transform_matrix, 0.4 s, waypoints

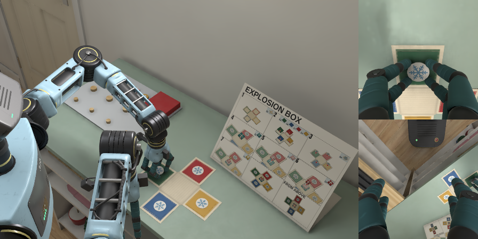R 333 -102 294, 0 0 -100, 0 100 0, 112, tips 19 -66 131, 19 66 131, -19 66 131, -19 -66 131. L 437 244 19, 0 0 -100, 77 64 0, 23, tips 19 20 131, 19 -20 130, -19 -19 131, -19 20 131. Base. Camera 366 -683 1121, 11 72 -68, 99 -15 0
right matrix: -1.000 0.000 -0.003 0.333 0.000 1.000 -0.001 -0.102 0.003 -0.001 -1.000 0.294; gripper: 0.112; thumb: 0.019 -0.066 0.131; index: 0.019 0.066 0.131; middle: -0.019 0.066 0.131; ring: -0.019 -0.066 0.131
left matrix: -0.642 0.767 0.002 0.437 0.767 0.642 0.001 0.244 0.000 0.002 -1.000 0.019; gripper: 0.023; thumb: 0.019 0.020 0.131; index: 0.019 -0.020 0.130; middle: -0.019 -0.019 0.131; ring: -0.019 0.020 0.131
base: 0.000 0.000 0.000

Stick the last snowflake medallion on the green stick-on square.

right matrix: -1.000 0.000 -0.001 0.333 0.000 1.000 0.000 -0.102 0.001 0.000 -1.000 0.294
left matrix: -0.636 0.772 0.002 0.437 0.772 0.636 0.004 0.243 0.002 0.004 -1.000 0.018; gripper: 0.031; thumb: 0.019 0.023 0.131; index: 0.019 -0.023 0.130; middle: -0.019 -0.023 0.130; ring: -0.019 0.023 0.131
base: 0.000 -0.001 0.000
